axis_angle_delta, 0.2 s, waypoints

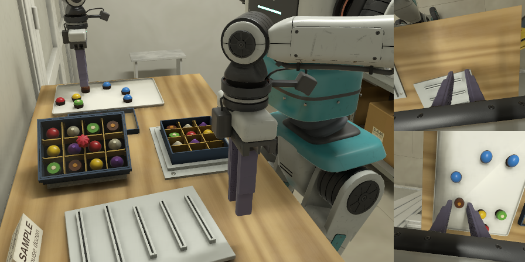R 520 -464 44, 0 0 -100, 15 99 0, 37. L 385 339 87, 0 0 -100, 16 99 0, 28. Base. Camera 647 807 475, -33 -83 -45, -93 37 0

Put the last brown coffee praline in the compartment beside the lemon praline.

right position: -0.1 -0.1 -1.2; rotation: 0.85 0.28 -0.45 0.1
left position: 0.0 0.0 0.0; rotation: -0.35 -0.94 -0.01 0.1
base: 0.0 0.0 0.0
